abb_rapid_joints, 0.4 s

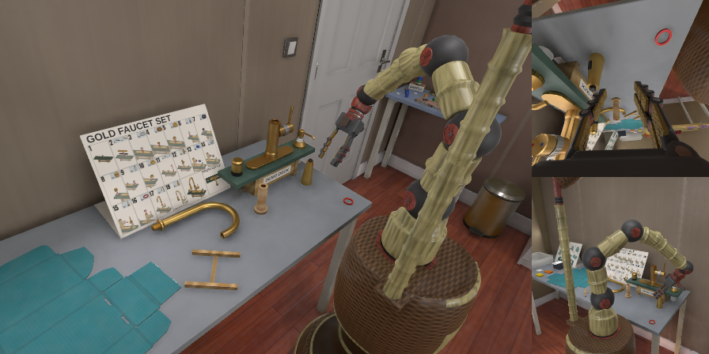R joints 34 -8 55 83 30 73 -135, 457 -122 154, 1 57 -82, -100 6 3, 57. Torso joints 107. Base. Camera -162 857 818, 57 -59 -57, -67 -74 9
MoveAbsJ [33.6,-7.7,55.4,82.7,30.4,72.5,-134.7], vmax, fine, tool0;
g_MoveTo 57.1;
Set_torso [107.1];
Set_base [0.0,0.0,0.0];

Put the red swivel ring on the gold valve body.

MoveAbsJ [30.2,-20.5,60.3,96.2,17.1,53.3,-125.1], vmax, fine, tool0;
Set_base [0.0,0.1,0.0];
